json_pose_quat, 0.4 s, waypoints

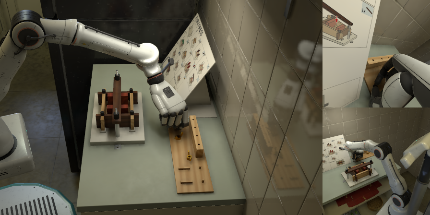R 711 -208 10, 0 0 -100, 31 -95 0, 0, tips 25 51 154, 26 81 156, 9 62 91, -14 58 81, -31 59 74. Base. Camera 204 -1141 950, 34 70 -62, 91 -41 3
{"arm": {"position": [0.711, -0.208, 0.010], "rotation": [0.001, 0.988, 0.154, -0.002], "gripper": 0.000, "thumb": [0.025, 0.051, 0.154], "index": [0.026, 0.081, 0.156], "middle": [0.009, 0.062, 0.091], "ring": [-0.014, 0.058, 0.081], "little": [-0.031, 0.059, 0.074]}, "base": [0.000, 0.000, 0.000]}

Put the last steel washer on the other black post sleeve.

{"arm": {"position": [0.651, -0.203, 0.062], "rotation": [-0.006, 0.990, 0.138, 0.042], "thumb": [0.025, 0.053, 0.153], "index": [0.026, 0.079, 0.155], "middle": [0.009, 0.063, 0.094], "ring": [-0.014, 0.060, 0.083], "little": [-0.030, 0.058, 0.076]}}
